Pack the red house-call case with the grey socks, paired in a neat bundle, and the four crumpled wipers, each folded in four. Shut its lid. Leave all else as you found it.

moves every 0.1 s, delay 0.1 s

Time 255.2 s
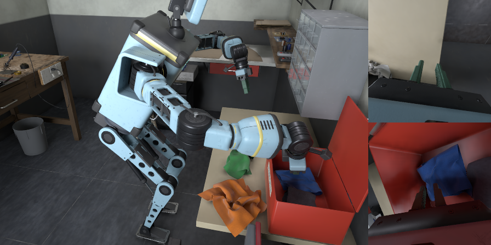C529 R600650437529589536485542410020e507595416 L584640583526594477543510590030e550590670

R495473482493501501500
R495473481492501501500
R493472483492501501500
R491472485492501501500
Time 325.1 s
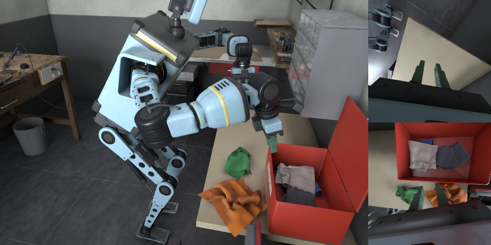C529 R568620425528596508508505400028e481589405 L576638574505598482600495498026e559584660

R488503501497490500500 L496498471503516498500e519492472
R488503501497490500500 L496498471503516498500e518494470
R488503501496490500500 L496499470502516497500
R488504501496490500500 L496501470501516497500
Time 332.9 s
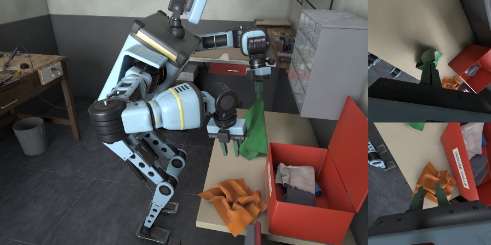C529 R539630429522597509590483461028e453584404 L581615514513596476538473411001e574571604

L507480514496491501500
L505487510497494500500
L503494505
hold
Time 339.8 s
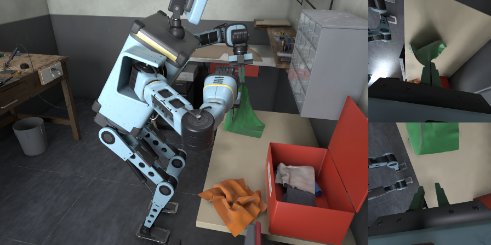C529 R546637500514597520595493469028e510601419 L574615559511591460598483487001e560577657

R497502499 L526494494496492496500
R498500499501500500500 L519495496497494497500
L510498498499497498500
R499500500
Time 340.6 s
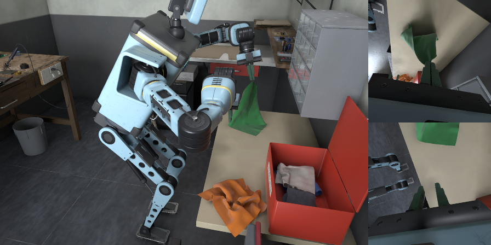C529 R545637499513597522595494469028e509601418 L582614557518589458597478496001e561577656

hold
hold
hold
hold
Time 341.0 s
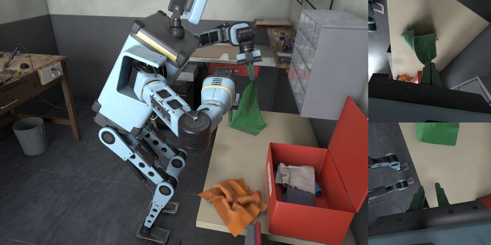C529 R545637499513597522595494469028e509601418 L582614557518589458597478496001e561577656

hold
hold
hold
hold
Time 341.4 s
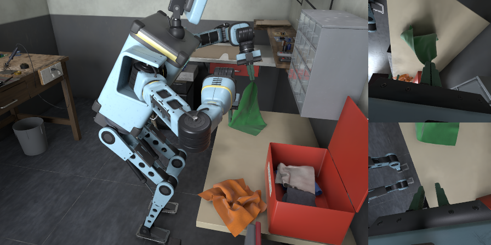C529 R545637499513597522595494469028e509601418 L582614557518589458597478496001e561577656

hold
hold
hold
hold
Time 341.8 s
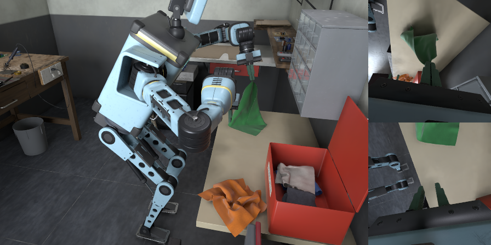C529 R545637499513597522595494469028e509601418 L582614557518589458597478496001e561577656

hold
hold
hold
hold
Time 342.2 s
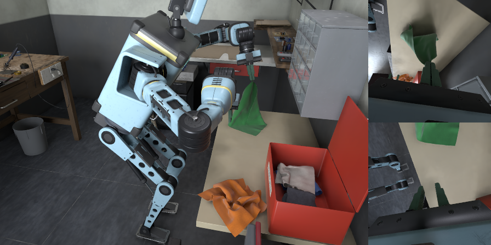C529 R545637499513597522595494469028e509601418 L582614557518589458597478496001e561577656

hold
hold
hold
hold
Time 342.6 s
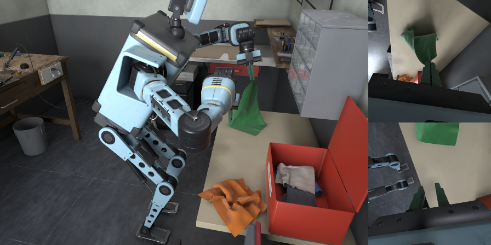C529 R545637499513597522595494469028e509601418 L582614557518589458597478496001e561577656

R503501502503501499512 L501497500500497500500
R506502504507501498500 L502494501499494501500
R509503505510501498500 L502491502499492501500
R511504506512502498500 L503490503500490502500
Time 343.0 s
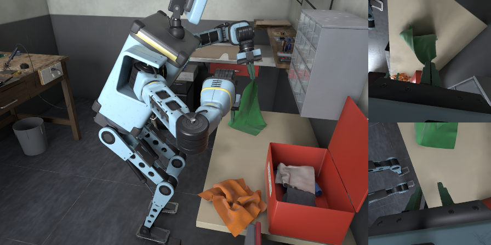C529 R547638501515594530594495468040e506603417 L583611558521589458598479504001e561576656

R512504507514502497500 L503488503500489502500
R512504508514502496500e484507493 L503488503499489502500
R512504508514502496500 L503488503499489502500
R512503508514502497500 L504488504499489502500
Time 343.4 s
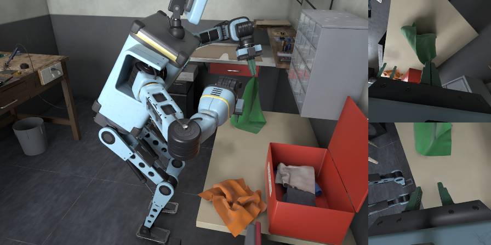C529 R552640504521585548593497464040e499607415 L584606559525589462596482520001e561573655

R512503507514502497500 L504489503499489502500
R512503507514502497500 L503489503499489502500
R513504509514502496500 L503490503499490503500
R515504511513503495500 L503492503498490503500e498492501
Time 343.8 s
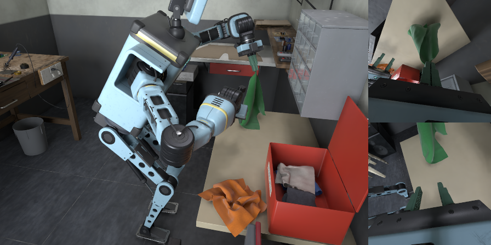C529 R557641508526573563592501461040e495612414 L586602561527589464592486535001e561571655

R516504513513503494500 L503493503497490504500
R516504513513503494500 L503493504497490504500
R516504513513503494500 L504493504498490504500
R516503513512503494500 L504493503498490504500
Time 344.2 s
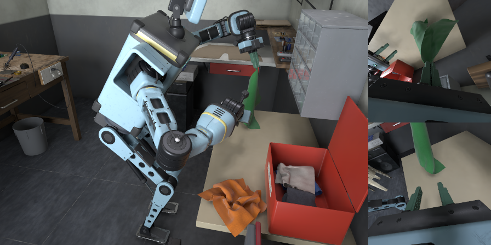C529 R564643513535557575591500458040e493618416 L587599562528590465587492549001e560569655

R516504512512503494500 L503493503497490504500
R515503512512503494500 L503493503497490504500
R513503509510502495500 L503494503498492503500
R509502506507502497500 L502496501499495502500
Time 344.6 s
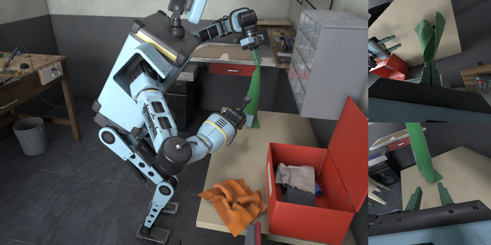C529 R571644518542541581589500455040e493625420 L589596563528590466579499561001e560568655

R504501503 L501498500499497501500
hold
R500500500
hold
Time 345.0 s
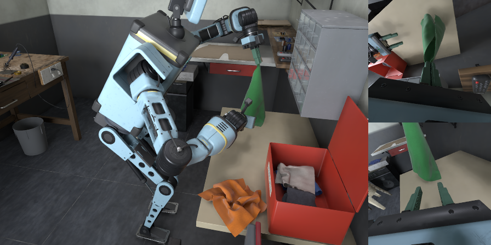C529 R572645519543538582589501453040e493627421 L589595563528590466577500563001e560568655

hold
hold
hold
hold
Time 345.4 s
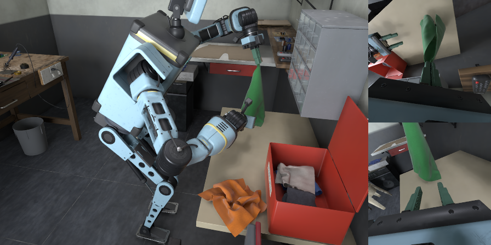C529 R572645519543538582589500453040e493627421 L589595563528590466577500563001e560568655

hold
hold
hold
hold
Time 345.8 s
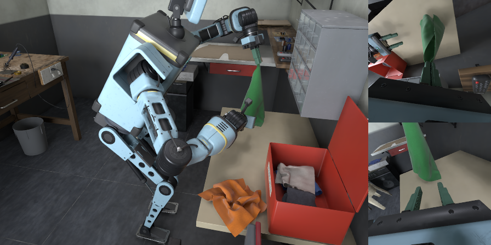C529 R572645519543538582589500453040e493627421 L589595563528590466577500563001e560568655

hold
hold
hold
hold
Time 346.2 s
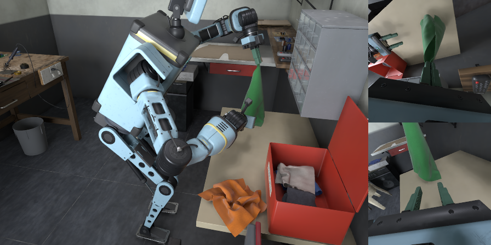C529 R572645519543538582589500453040e493627421 L589595563528590466577500563001e560568655

hold
hold
hold
hold
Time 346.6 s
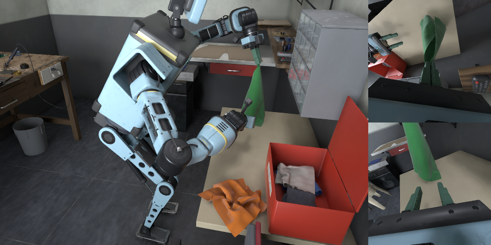C529 R572645519543538582589501453040e493627421 L589595563528590466577500563001e560568655

hold
hold
hold
hold
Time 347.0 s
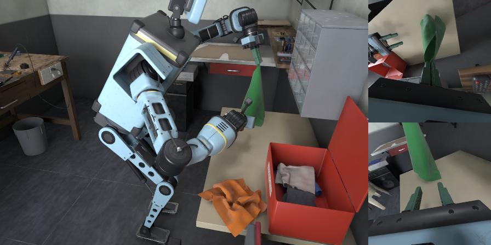C529 R572645519543538582589501453040e493627421 L589595563528590466577500563001e560568655

hold
hold
hold
hold
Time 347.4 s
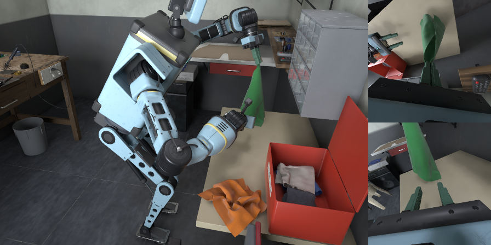C529 R572645519543538582589501453040e493627421 L589595563528590466577500563001e560568655

hold
hold
R498500501501499500500 L500500500500496501500
R497500502501498499500 L501499500500492502500
R495501502501497499500 L502498500501488503500
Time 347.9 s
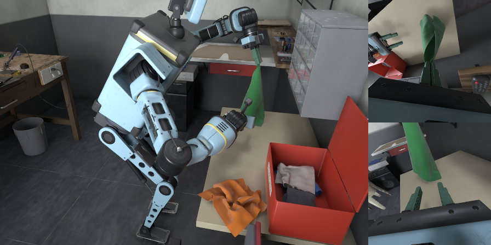C529 R571645519542537583589501454040e492627421 L589595563528590467575501566001e560567654

R494501503501497500500 L502498500501485504500
R493501503500497500500 L502498499500483504500
R493500504500497500500 L502498500500483504500
R493501503501497500500 L502498500501483504500e502489491
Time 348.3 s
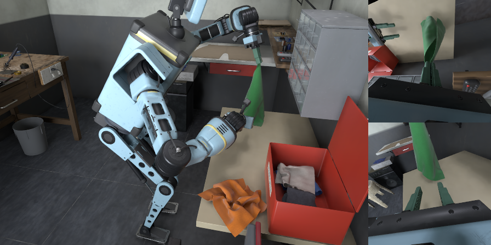C529 R569645520539537585591500458040e492627421 L590594563530592474558504581001e562564650

R493501503501496500500 L501498500501484505500
R493501503501496499500 L501498499500484504500
R493500503501497499500 L501498500500483504500
R493501503500497500500e500498499 L501498500501483504500
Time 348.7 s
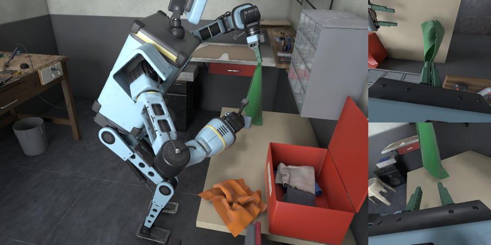C529 R566646522534535587593500463040e491629421 L591594563529594482536506593001e563561646

R494501503500497500500 L501498499501484505500
R494501503501497500500 L502498499500484505500
R493501503501497500500 L502498500500484504500
R494500502500497500500 L501499500500487503500
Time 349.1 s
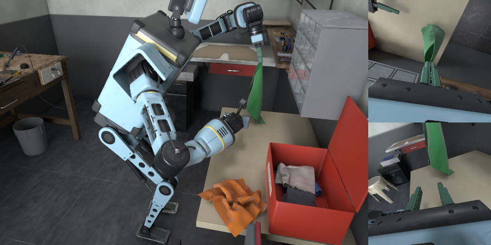C529 R563646523530534589595501467040e491629421 L591593563526596490511507599001e564559642

R496500502500498500500 L500499499500491502500
hold
hold
L500500500500500500500
